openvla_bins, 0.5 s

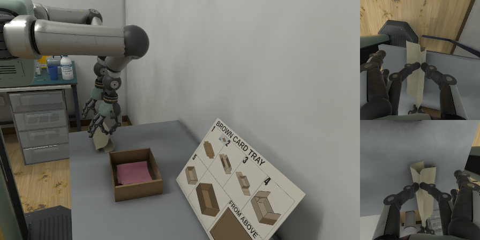R -324 51 1133, -18 90 40, -88 3 -46, 0, tips 0 -10 145, 23 78 145, 0 6 147, -23 78 145. L -409 -31 1280, -17 89 41, 89 -4 46, 0, tips 0 11 145, 23 -77 145, 0 -6 147, -23 -78 145. Base. Camera 670, 8 -89 -45

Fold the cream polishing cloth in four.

152 140 147 121 116 142 0 128 128 128 128 128 128 128 128 128 128 128 128 149 141 145 121 117 142 0 128 128 128 128 128 128 128 128 128 128 128 128 128 128 128
